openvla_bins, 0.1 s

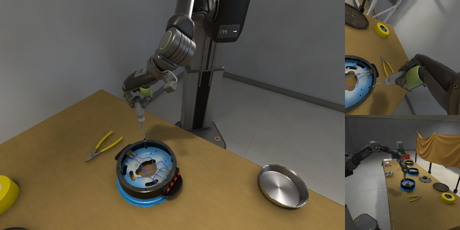R -107 -37 520, -4 66 75, -99 -14 6, 18, tips 18 32 113, 25 65 113, 9 66 114, -12 41 61, -26 46 51. Camera 579, 2 -75 -66

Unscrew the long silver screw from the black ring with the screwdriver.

127 129 127 128 100 103 8 128 128 128 128 128 128 128 128 128 128 128 128 128 128 128
